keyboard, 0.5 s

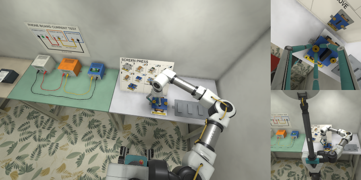R 150 946 434, 0 100 0, 100 0 -1, 32, tips 0 -23 200, 19 11 200, -19 11 200. Base. Camera 999, 0 87 50, 100 0 0

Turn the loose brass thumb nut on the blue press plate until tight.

> f3 q64 x1 thumb 0 1 0 index -1 -1 0 middle 1 -1 0
